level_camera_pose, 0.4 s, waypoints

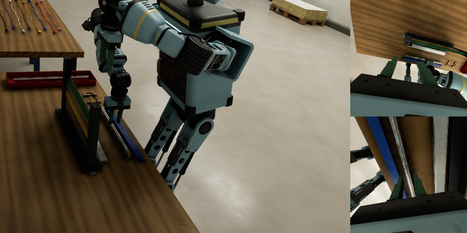R -108 873 1408, -1 100 0, -89 0 -46, 26. L -146 487 1155, -1 100 0, -47 -1 88, 58. Base. Camera 946, 10 49 87, 98 -20 0
R473718602499600500411500454026 L464622539499600500453499588058 B500500500

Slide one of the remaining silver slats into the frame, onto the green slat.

R474731602499600500411499454026 L463622539
